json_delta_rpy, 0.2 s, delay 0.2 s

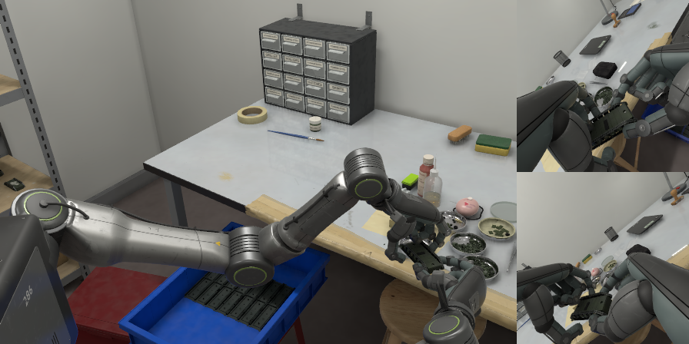R 847 188 119, -24 93 -29, 97 25 0, 22, tips 18 29 148, 18 82 149, 8 54 75, -12 51 67, -26 49 60. L 833 236 105, 0 0 -100, -97 -26 0, 35, tips 18 -19 134, 18 -92 136, 8 -52 88, -12 -48 79, -26 -47 71. Camera 500 -600 837, 3 86 -51, 99 -8 -8

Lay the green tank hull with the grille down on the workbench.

{"right": {"grip": 0.06}, "left": {"grip": 0.26, "thumb": {"thumb_x": 0.9, "thumb_y": -4.7, "thumb_z": -6.1}, "index": {"index_x": 1.1, "index_y": 4.5, "index_z": -6.1}}}
